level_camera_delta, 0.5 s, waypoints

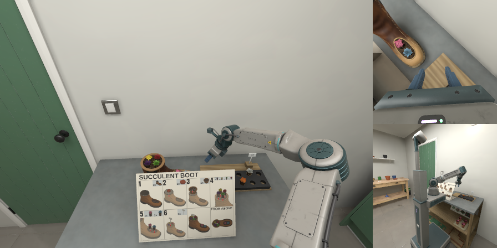R 129 653 666, -33 91 25, 59 0 80, 52. Base. Camera 822, 0 55 84, 100 0 0

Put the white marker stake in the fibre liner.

R669497547503570501507 B500500500
